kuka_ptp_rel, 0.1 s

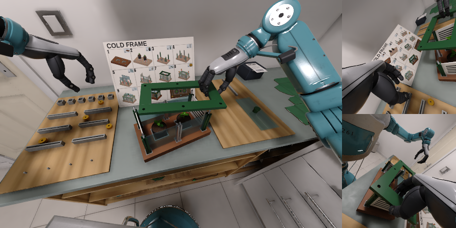R joints 88 26 -46 80 103 -99 -46, 527 -105 1006, -4 6 -100, -20 98 7, 31, tips 15 23 124, 24 69 125, 7 69 125. L joints 104 77 -61 123 89 -83 29, 468 313 1051, 1 0 -100, -96 29 -1, 33, tips 16 -22 125, 24 -70 125, 6 -71 125. Torso joints 205. Base. Head 6 49. Camera 191 8 1255, 66 7 -75, 10 -100 0

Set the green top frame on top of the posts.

R: PTP_REL {A1 0.93, A2 -2.72, A3 -0.88, A4 -3.36, A5 0.22, A6 -1.79, A7 -3.61}
R: GRIP(16.2)
L: GRIP(33.5)
